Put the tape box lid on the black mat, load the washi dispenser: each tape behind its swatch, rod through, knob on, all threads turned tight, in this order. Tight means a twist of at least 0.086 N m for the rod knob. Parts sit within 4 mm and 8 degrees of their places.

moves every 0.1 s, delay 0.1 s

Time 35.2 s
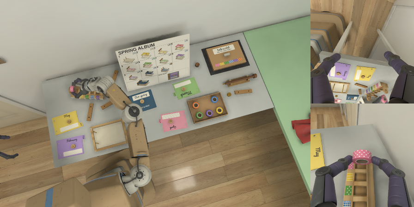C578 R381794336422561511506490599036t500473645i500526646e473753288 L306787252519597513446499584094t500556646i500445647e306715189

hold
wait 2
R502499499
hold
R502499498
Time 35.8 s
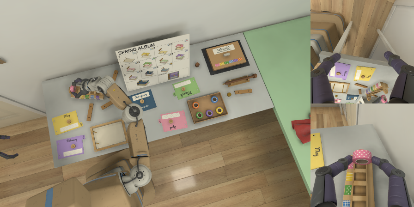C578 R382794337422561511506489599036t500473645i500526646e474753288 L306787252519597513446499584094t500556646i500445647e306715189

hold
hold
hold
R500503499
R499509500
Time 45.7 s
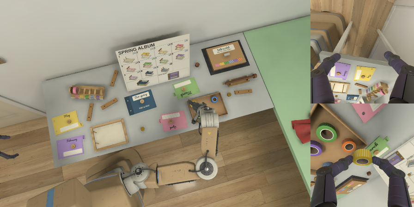C578 R557794311490588546417467545036t500474646i500527646e556732226 L306787252519597513446499584094t500556646i500445647e307715190

R434493508495507516500e496505521
R434494507494507516500e495505523
R434495507494507516500e494508526
R434495507494507516500e492513530
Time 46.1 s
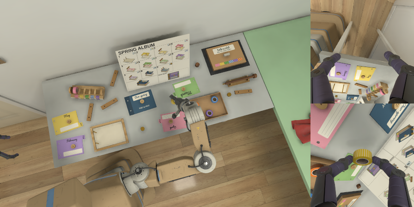C578 R528791316475587542432453557036t500474646i500527646e555734234 L306787252519597513446499584094t500556646i500445647e307716190

R433495508493507516500e489515534
R433496507492506515500
R433496507492507515500
R434495508491507515500
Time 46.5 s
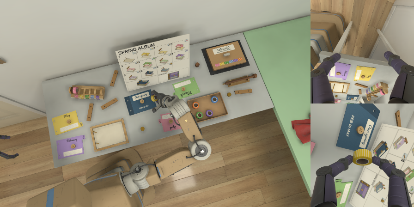C578 R499790320459584536450447568036t500474646i500527646e551741248 L306787252519597513446499584094t500556646i500445647e307716189

R434495507491506515500e470524541 Le501501502
R433496507491506514500e470512535
R434495507490506513500e470504529
R436497507490506513500e470500527
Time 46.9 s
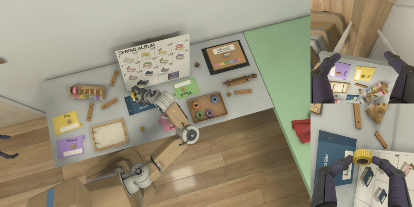C578 R469788325445578530470448580036t500474646i500527646e539752266 L306787252519597513446499584094t500556646i500445647e306716189

R436498507490506513500e467503526
R438499507489505513500e463508525
R439500507489505512500
R440501507489505511500
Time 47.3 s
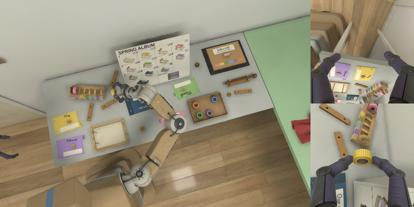C578 R441788329433571523486458589036t500474646i500527646e525753277 L306787252519597513446499584094t500556646i500445647e306715189

R443503507490504511500
R446505507490504510500
R450507506490504509500
R453508506491503509500
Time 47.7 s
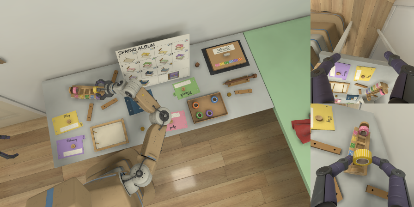C578 R414789333423562516497472596036t500474646i500527646e506758285 L306787252519597513446499584094t500556646i500445647e306715189

R457509506492503508500
R461510505492503507500
R471508504494502505500
R481505502496502504500
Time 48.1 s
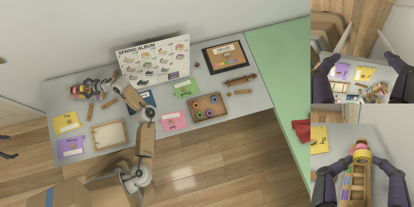C578 R394793336417555510503486599036t500474646i500527646e489761288 L306787252519597513446499584094t500556646i500445647e306715189

R492502500
R498500500
hold
hold
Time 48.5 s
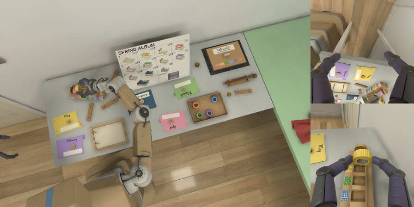C578 R389794337415552510505490599036t500474646i500527646e484761288 L306787252519597513446499584094t500556646i500445647e306715189

hold
hold
R502499498
R503499497
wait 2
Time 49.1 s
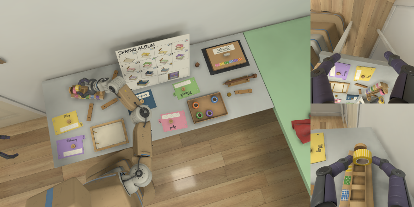C578 R389795337415552510505489599036t500474646i500527646e484762288 L306787252519597513446499584094t500556646i500445647e306715189

hold
R501503498
R501508498
R501514498
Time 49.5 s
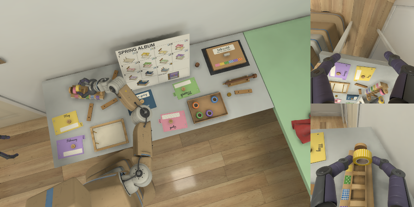C578 R389795337415552510505489599036t500474646i500527646e485762288 L306787252519597513446499584094t500556646i500445647e306715189

R501518498500500501500
R501516498
R501511498
R501507498
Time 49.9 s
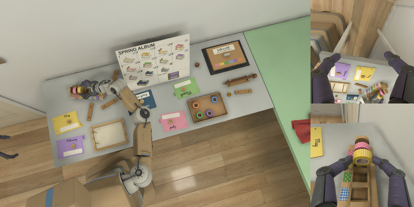C578 R390803337415551510505490599036t500474646i500527646e485766287 L306787252519597513446499584094t500556646i500445647e306715189

R501505498t500511497i500485496
Rt500504499i500495499
Rt500499500i500501500
R501497498t500497500i500503500
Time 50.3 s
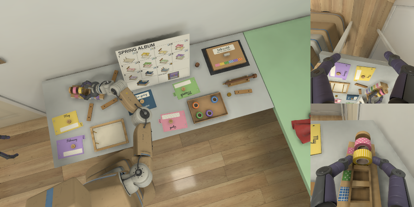C578 R390805337415551510505490599037t500474646i500527646e484768287 L306787252519597513446499584094t500556646i500445647e306715189

R501494498t500495500i500504500
R503485498t500494500i500505500
R506477498e505487503
R510474496501500499500t500498500i500502500
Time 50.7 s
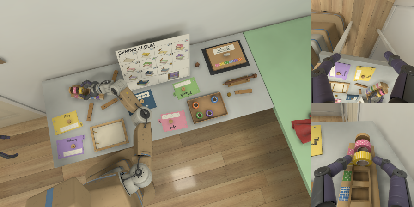C578 R390803337415551510505489599046t500469646i500531647e485767287 L306787252519597513446499584094t500556646i500445647e306715189

R515473494502500498500
R523481491504500496500
R529490488505499495500
R535494486506498493500
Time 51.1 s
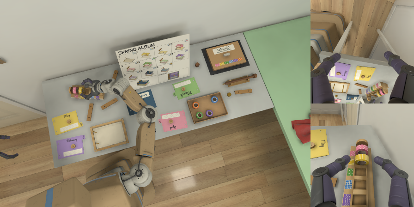C578 R396793335417554512505486599050t500467646i500533647e493763287 L306787252519597513446499584094t500556646i500445647e306715189

R538496484507498492500
R543497483508498491500
R548497481509497490500
R552496481509497489500
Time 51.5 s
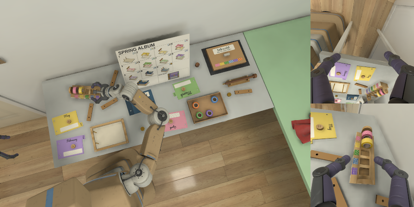C578 R413792328423562517501475597050t500467646i500533647e508761284 L306787252519597513446499584094t500556646i500445647e306715189

R557497480510496487500
R560498480510496486500
R561498480510495486500
R562499480510495485500
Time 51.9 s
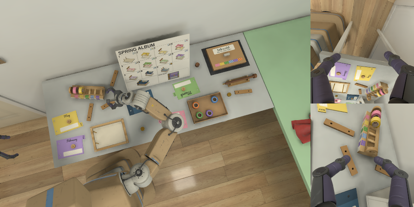C578 R437791320435572524491461592050t500467646i500533647e526756276 L306787252519597513446499584094t500556646i500445647e306715189

R563499481509495484500
R564499482509494484500
R563500483508493484500
R564501484508493483500
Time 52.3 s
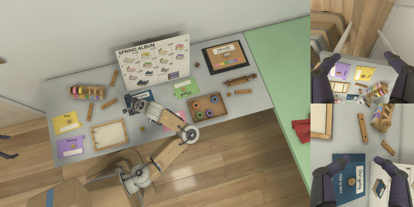C578 R465791311451581531474452584050t500467646i500533647e542749262 L306787252519597513446499584094t500556646i500445647e306715189

R565502485507494482500
R567503486507494482500
R566503487506493482500e516476456
R563503488505493482500e509466456
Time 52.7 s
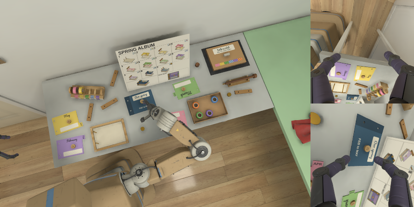C578 R494793304470588537454453575050t500467646i500533647e553741243 L306787252519597513446499584094t500556646i500445647e306715189

R563503489505493481500e504469460
R564504491505493481500
R563505492504493481500
R560505493503493482500
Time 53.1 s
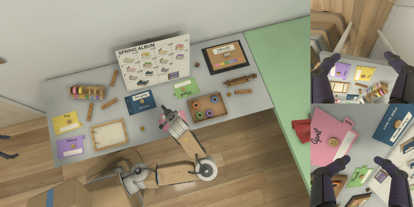C578 R523795300490591541434463566050t500467646i500533647e555729224 L306787252519597513446499584094t500556646i500445647e307716190

R558506494502494482500
R555506496502494483500
R551506497501494484500
R547506498500495485500
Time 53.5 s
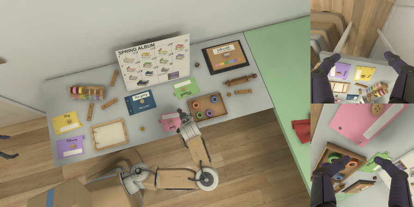C578 R549798297509590543420481557050t500467646i500533647e555727215 L306787252519597513446499584094t500556646i500445647e307716190

R542505499500496486500
R532504499501497489500
R520502498501498493500
R509500498500499496500
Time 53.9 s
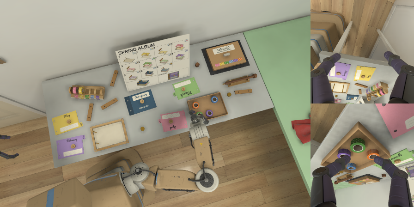C578 R568801296524586544414497552050t500467646i500533647e555726212 L306787252519597513446499584094t500556646i500445647e307716190

R502499499
hold
hold
hold
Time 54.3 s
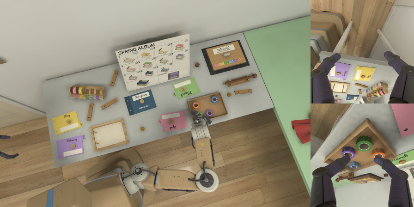C578 R571802296526586544414500551050t500467646i500533647e555726212 L306787252519597513446499584094t500556646i500445647e307716190

R499498499
R498498500
R497498500
hold
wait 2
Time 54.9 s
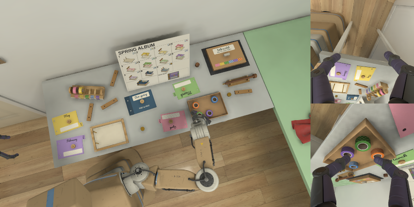C578 R570802296526586544414500551050t500467646i500533647e555726213 L306787252519597513446499584094t500556646i500445647e307716190

R500503500500501500500
R500509501500502500500
R501515501500503500500
R501519501501503500500
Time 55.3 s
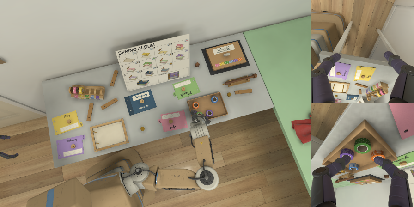C578 R571805297527586543415500553050t500467646i500533647e555727214 L306787252519597513446499584094t500556646i500445647e307716190

R500517501
R500513500t500505500i500495500
R500508499
R500505499i500495500
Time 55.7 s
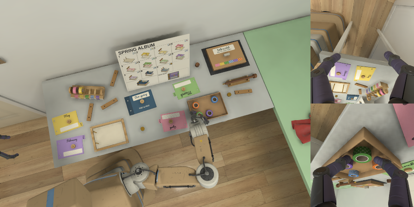C578 R571812298528586544416500554046t500469646i500531647e556730217 L306787252519597513446499584094t500556646i500445647e307716190

Rt500505500i500495500
Ri500495500
Rt500501500i500498500
Rt500504499i500491498
R500495499t500510497i500484495
R500490499t500513496i500480493
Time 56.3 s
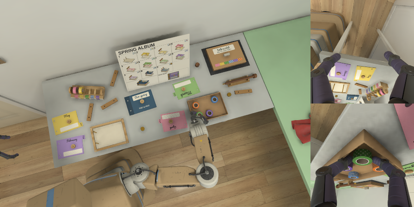C578 R571814298528586544416500554039t500472646i500528647e556731217 L306787252519597513446499584094t500556646i500445647e307716190

R500484498i500481494e499497498
R499480498t500514496i500481494e499497498
R499482499e499497500
R500487499e499497501
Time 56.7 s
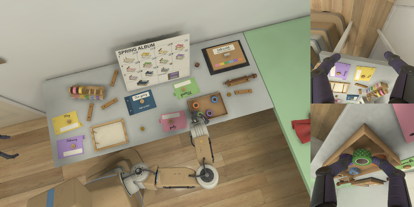C578 R571808297528586544416500554036t500473646i500526646e556729216 L306787252519597513446499584094t500556646i500445647e307716190

R500493499e500500501
Re500500502
hold
R500498499
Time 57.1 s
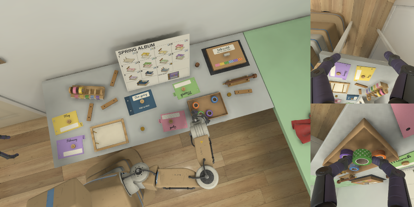C578 R571805298528586544416500554036t500473646i500526646e556729215 L306787252519597513446499584094t500556646i500445647e307716190

hold
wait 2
R501498499
hold
hold
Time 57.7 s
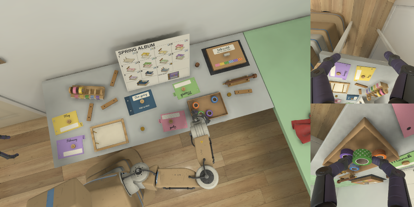C578 R571805298528586544416500554036t500473646i500526646e556728215 L306787252519597513446499584094t500556646i500445647e307716190

hold
R493495494500501502500
R486491489500502505500
R478486483500503508500
R470483479500504511500
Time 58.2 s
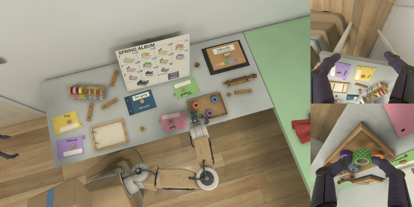C578 R568803296526586543417497556036t500473646i500526646e555728213 L306787252519597513446499584094t500556646i500445647e307716190

R461482479500504514500
R454483482500505516500
R449485489499506518500
R443486494498506519500
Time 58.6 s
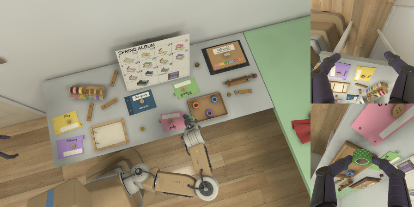C578 R552797288512590543423481561036t500473646i500526646e554725206 L306787252519597513446499584094t500556646i500445647e307716190

R439489499497506519500
R437491503496507520500
R434492507495507521500
R435493510495506520500e503512539
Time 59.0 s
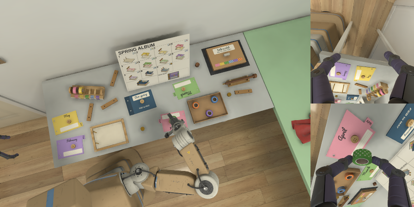C578 R525792288491591540438463569036t500473646i500526646e554724211 L306787252519597513446499584094t500556646i500445647e307716190

R432494511494506520500
R433494512494507519500
R435494512493507518500
R436495512493506518500
